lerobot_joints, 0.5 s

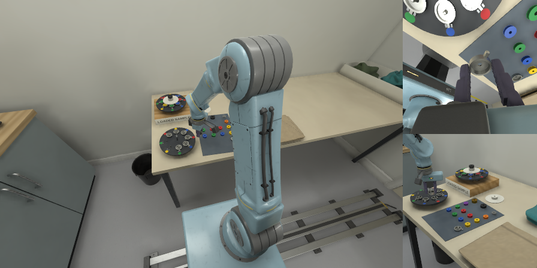R joints -7 21 4 118 -15 48 -56, 476 75 119, 0 -1 -100, 83 -56 1, 30. Torso joints 453. Camera 17 167 639, 65 -15 -74, -23 -97 0
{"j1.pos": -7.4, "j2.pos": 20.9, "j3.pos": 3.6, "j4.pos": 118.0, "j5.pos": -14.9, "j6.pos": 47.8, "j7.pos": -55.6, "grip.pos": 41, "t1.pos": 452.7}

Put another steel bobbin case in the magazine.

{"j1.pos": -14.0, "j2.pos": 28.0, "j3.pos": 11.0, "j4.pos": 107.6, "j5.pos": -21.4, "j6.pos": 52.2, "j7.pos": -74.4, "grip.pos": 0, "t1.pos": 452.4}
